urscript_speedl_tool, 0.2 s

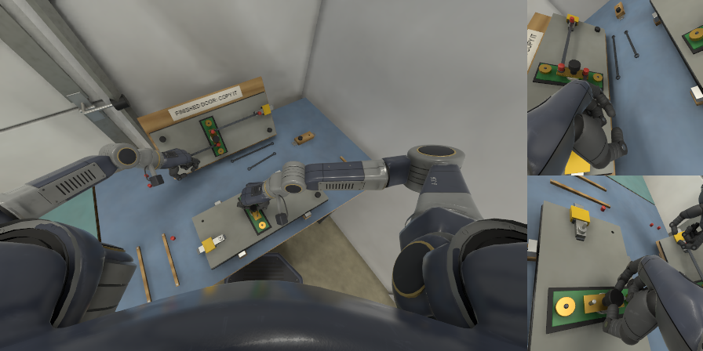R -35 616 218, 0 100 0, -100 0 5, 11, tips 17 29 107, 18 64 108, 7 45 63, -10 43 56, -22 42 50. L -279 583 341, 0 100 0, -71 0 -71, 8, tips 17 -31 106, 18 -64 108, 6 -43 74, -10 -40 66, -22 -39 59. Base. Head 0 60. Camera 691, 0 87 50, 100 0 0

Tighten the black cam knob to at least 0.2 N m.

speedl(in_tool([0.003, -0.001, 0.000, 0.02, -0.03, 1.10]), a=5) # right
rq_move(255) # right
set_thumb([0.000, 0.000, 0.000]) # right
set_index([0.000, 0.000, 0.000]) # right
set_middle([0.000, 0.000, 0.000]) # right
set_ring([0.000, 0.000, 0.000]) # right
set_little([0.000, 0.000, 0.000]) # right
speedl(in_tool([0.000, 0.000, 0.000, 0.00, 0.00, 0.00]), a=5) # left
rq_move(235) # left
set_thumb([0.000, 0.000, 0.000]) # left
set_index([0.000, 0.000, 0.000]) # left
set_middle([0.000, 0.000, 0.000]) # left
set_ring([0.000, 0.000, 0.000]) # left
set_little([0.000, 0.000, 0.000]) # left
set_base([0.000, 0.000, 0.00])
set_head([0.00, 0.00])
